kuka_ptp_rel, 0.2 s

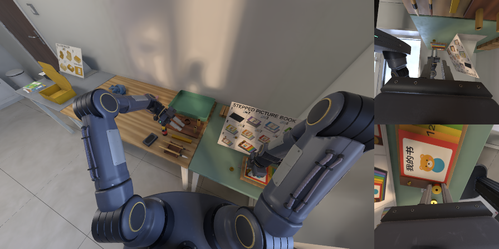R joints -5 30 -36 128 -3 18 71, 320 -325 819, 0 0 -100, -100 7 0, 24. L joints 5 49 1 78 33 81 53, 494 73 964, -32 -80 -50, 93 -38 0, 24. Torso joints 509. Base. Head 4 50. Camera 50 5 1518, 64 5 -77, 7 -100 0

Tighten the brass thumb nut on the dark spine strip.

R: PTP_REL {A1 -4.02, A2 1.70, A3 -5.09, A4 0.02, A5 9.99, A6 0.16, A7 14.95}
R: GRIP(0.0)
